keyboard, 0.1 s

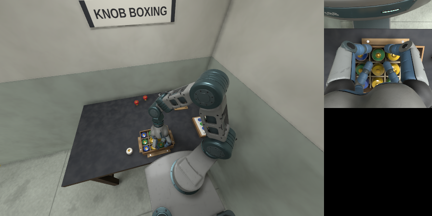R -6 680 270, 8 95 -30, -85 22 48, 50, tips 0 -34 158, 35 0 158, 0 34 158, -34 0 158. Base. Camera 741, 0 77 64, 100 0 0

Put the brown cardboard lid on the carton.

> r11 w1 q1 z4
